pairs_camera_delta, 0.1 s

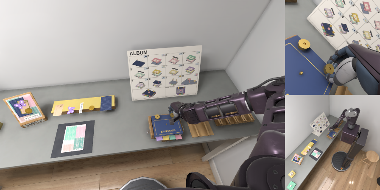R 158 102 726, 0 59 81, -23 -78 57, 17, tips 9 24 104, 21 54 105, 5 53 104, -8 34 49, -18 33 44. Base. Camera 1576, 0 -59 -81

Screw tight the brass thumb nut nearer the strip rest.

position x=-2 y=+0 z=-1 rotation rx=+0.1 ry=+15.5 rz=+21.5 grip=-15 thumb thumb_x=+6 thumb_y=+8 thumb_z=-2 index index_x=-2 index_y=-4 index_z=-1 middle middle_x=+0 middle_y=-1 middle_z=+0 ring ring_x=+0 ring_y=+1 ring_z=-1 little little_x=+0 little_y=+0 little_z=+0 | base forward=+0 left=+0 turn_left=+0.0
